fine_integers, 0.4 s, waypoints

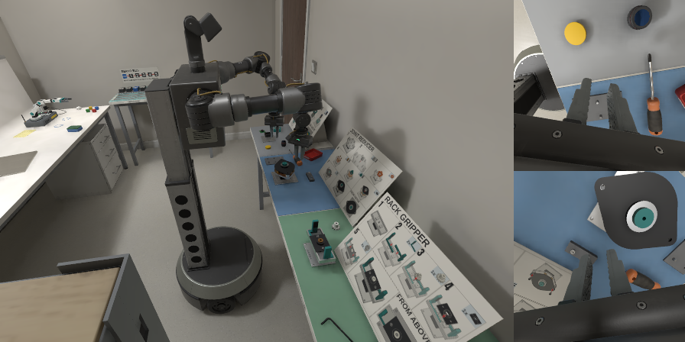R 491 -28 139, 0 0 -100, -75 66 0, 20. L 419 286 117, 0 0 -100, 93 -37 0, 22. Base. Camera 167 -1154 818, 8 83 -55, 99 -12 -4
49143,-2810,13872,12991,-28554,-23,2016,41926,28575,11656,26012,17575,31,2178,0,0,0

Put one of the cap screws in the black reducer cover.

55658,-4964,9284,12998,-28578,-8,2016,41989,28588,11623,26015,17584,22,2178,2,-1,2
